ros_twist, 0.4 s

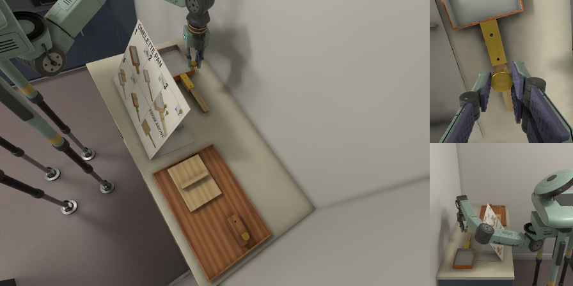R 689 -234 164, 0 -1 -100, 94 -34 0, 23. Base. Camera 255 -758 824, 39 25 -89, 78 -60 17

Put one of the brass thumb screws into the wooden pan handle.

twist: {linear: {x: -0.008, y: 0.085, z: -0.153}, angular: {x: 0.00, y: -0.01, z: 0.11}}
gripper: {position: 0.018}
cmd_vel: {linear: {x: 0.000, y: 0.000}, angular: {z: 0.000}}
